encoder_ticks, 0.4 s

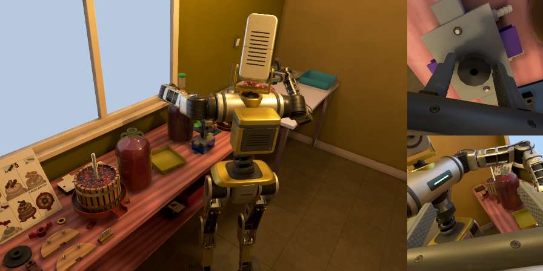R joints 46 37 -13 87 -33 104 -45, 377 -186 482, -49 87 4, 86 49 -13, 110. L joints 81 25 -109 91 79 -71 -14, 434 107 97, -1 7 -100, 99 12 0, 49. Torso joints 476. Base. Camera -1042 416 999, 84 -18 -52, -16 -98 7
2577,2465,1902,3037,1676,3231,1538,110,2968,2336,807,3087,2950,1237,1893,49,476,0,0,2048

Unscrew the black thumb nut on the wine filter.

2527,2525,1840,3143,1417,3195,1448,110,2996,2340,764,3117,2931,1285,1343,49,477,0,0,2048
